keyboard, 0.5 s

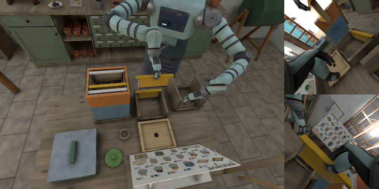R 119 566 519, 0 100 0, 17 0 -98, 15, tips 13 25 104, 17 53 106, 3 53 105. L 348 720 453, 0 100 0, 98 0 17, 31, tips 12 -18 104, 18 -61 105, 4 -61 105. Base. Camera 985, 7 82 57, 100 -8 0

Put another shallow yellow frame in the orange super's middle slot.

R> a103 r46 w6 x15
